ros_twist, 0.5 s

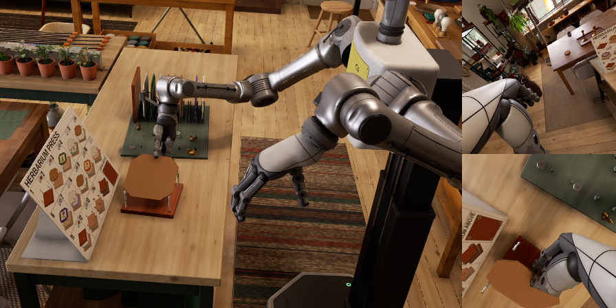R 697 -92 121, 11 90 -43, -5 -43 -90, 0, tips 17 43 135, 26 59 135, 7 59 135, -12 47 60. L 403 615 513, 0 -1 -100, -97 -26 0, 104, tips 9 10 133, 25 -112 135, 6 -113 135, -11 -113 131. Base. Camera 507 1358 1107, -3 -83 -55, -100 0 6

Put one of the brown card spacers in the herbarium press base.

right_twist: {linear: {x: -0.004, y: -0.002, z: -0.086}, angular: {x: -0.12, y: 0.01, z: 0.05}}
right_gripper: {position: 0.000}
right_thumb: {thumb_x: 0.000, thumb_y: 0.000, thumb_z: 0.000}
right_index: {index_x: 0.000, index_y: 0.000, index_z: 0.000}
right_middle: {middle_x: 0.000, middle_y: 0.000, middle_z: 0.000}
right_ring: {ring_x: 0.000, ring_y: 0.000, ring_z: 0.000}
left_twist: {linear: {x: 0.000, y: 0.000, z: 0.000}, angular: {x: 0.00, y: 0.00, z: 0.00}}
left_gripper: {position: 0.104}
left_thumb: {thumb_x: 0.000, thumb_y: 0.000, thumb_z: 0.000}
left_index: {index_x: 0.000, index_y: 0.000, index_z: 0.000}
left_middle: {middle_x: 0.000, middle_y: 0.000, middle_z: 0.000}
left_ring: {ring_x: 0.000, ring_y: 0.000, ring_z: 0.000}
cmd_vel: {linear: {x: 0.000, y: 0.000}, angular: {z: 0.000}}
